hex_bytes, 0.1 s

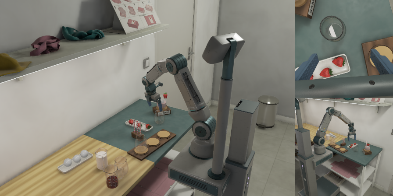R 39 849 1704, 20 97 16, 65 -1 -76, 104. Base. Camera 1015, -1 42 91, 100 2 0

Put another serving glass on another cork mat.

88E7A586A8008008000D3800800800
